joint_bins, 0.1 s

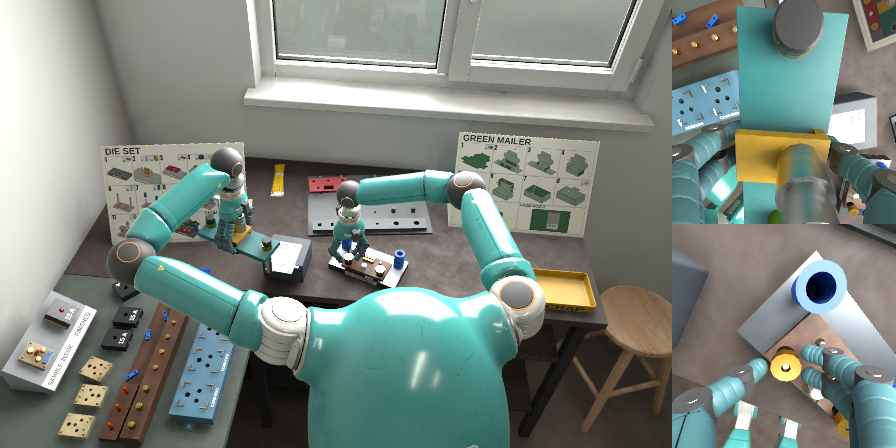R joints 121 29 -97 77 103 -72 144, 522 40 812, -1 0 -100, 29 -96 0, 30, tips 0 -24 145, 12 23 147, -12 23 147. L joints 105 93 -62 110 -74 98 11, 455 334 989, 0 0 -100, 84 -54 0, 65, tips 0 41 145, 12 -41 146, -12 -41 146. Torso joints 395. Base. Camera -542 209 1979, 71 -9 -69, -12 -99 1

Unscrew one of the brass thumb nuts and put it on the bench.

128 128 128 128 129 128 149 62 128 128 128 128 128 128 128 128 128 128 128 128 128 128 128 128 101 128 128 128 128 128 128 128 128 128 128 128 128 128
